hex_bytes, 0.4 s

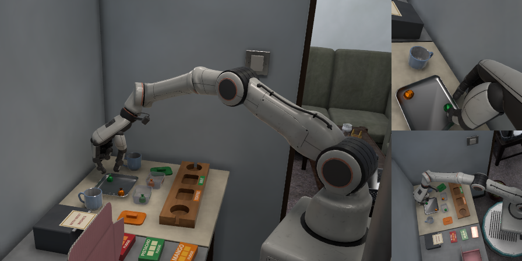R -287 650 1251, 2 100 -1, -95 1 -33, 11, tips 21 44 176, 22 90 178, 9 62 105, -14 57 94, -30 56 84. Base. Camera 708, 1 37 93, 100 -4 0

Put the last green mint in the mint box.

7EE80C8087F87E7810EBA800800800811801801800800800800800800800800800800800800
